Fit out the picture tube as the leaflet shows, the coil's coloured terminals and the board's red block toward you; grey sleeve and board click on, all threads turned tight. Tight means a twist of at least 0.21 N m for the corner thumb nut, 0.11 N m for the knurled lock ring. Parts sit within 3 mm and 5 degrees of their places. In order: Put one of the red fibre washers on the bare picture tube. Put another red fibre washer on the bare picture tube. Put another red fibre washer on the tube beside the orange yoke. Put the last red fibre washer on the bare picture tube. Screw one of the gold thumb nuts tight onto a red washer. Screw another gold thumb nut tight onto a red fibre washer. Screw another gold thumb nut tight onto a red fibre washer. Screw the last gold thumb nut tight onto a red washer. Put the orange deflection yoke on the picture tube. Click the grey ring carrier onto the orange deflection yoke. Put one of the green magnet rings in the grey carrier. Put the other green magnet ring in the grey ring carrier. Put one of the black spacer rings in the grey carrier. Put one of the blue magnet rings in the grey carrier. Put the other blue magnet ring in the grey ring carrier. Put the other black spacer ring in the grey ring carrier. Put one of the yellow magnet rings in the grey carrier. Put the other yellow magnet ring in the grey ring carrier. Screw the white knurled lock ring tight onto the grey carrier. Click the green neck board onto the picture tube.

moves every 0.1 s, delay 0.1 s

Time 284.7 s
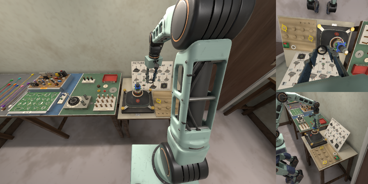C548 R522609383500600500406500465042e528505302

R457489500
R464497500
R476506500
R487513500
R495518499
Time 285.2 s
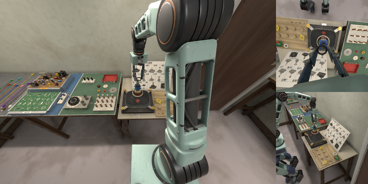C548 R501605383500600500406500465042e522506303

R499519500
R500519500
R501517500
R500510500
R500503500
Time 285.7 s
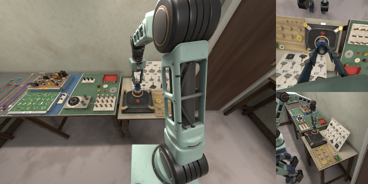C548 R499615383500600500406500465042e520508306

hold
hold
R501501500
R501503500500500499500
R500504500
R499505500
